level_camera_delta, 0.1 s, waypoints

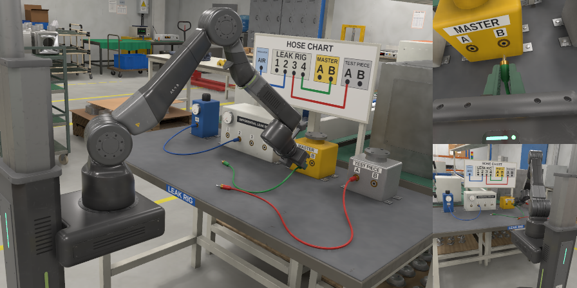R 321 487 1447, 53 60 59, 67 12 -73, 13. Base. Camera 549, 1 28 96, 100 -5 0

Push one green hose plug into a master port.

R513499510500499500487 B500500500
